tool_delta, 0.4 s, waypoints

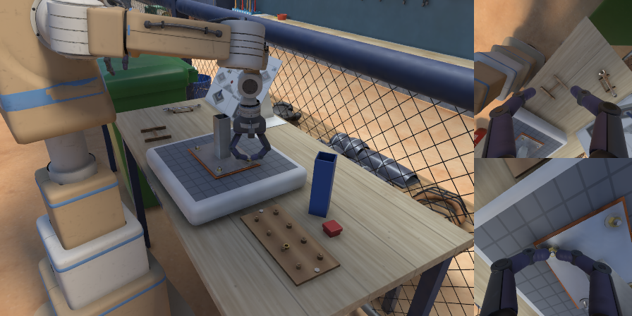R 33 520 894, 0 100 -1, -100 0 1, 8, tips 0 -13 130, 0 11 131. L -432 348 1264, 0 100 -1, 32 0 95, 57, tips 0 37 146, 0 -36 146. Base. Camera 599, 0 50 87, 100 1 0

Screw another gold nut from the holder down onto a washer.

R501500500500500403507t500496500i500504500 L500500500t500500500i500500500 B500500500
